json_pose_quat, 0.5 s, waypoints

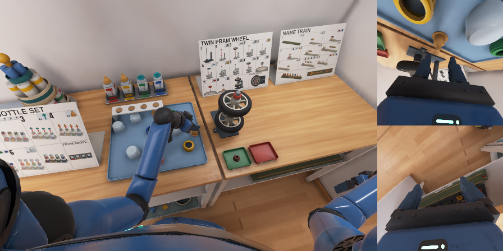R 367 -642 772, 0 0 -100, 0 100 0, 94. L 568 43 855, 47 -45 -76, 69 72 0, 44. Base. Head 7 55. Camera 102 8 1509, 57 7 -82, 12 -99 0
{"right": {"position": [0.367, -0.642, 0.772], "rotation": [0.000, 0.000, -1.000, 0.000], "gripper": 0.094}, "left": {"position": [0.568, 0.043, 0.855], "rotation": [0.319, 0.351, 0.871, -0.129], "gripper": 0.044}, "base": [0.000, 0.000, 0.000], "head": [0.124, 0.959]}

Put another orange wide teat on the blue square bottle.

{"left": {"position": [0.562, 0.037, 0.853], "rotation": [0.317, 0.362, 0.866, -0.133]}, "base": [0.000, 0.000, -0.001]}
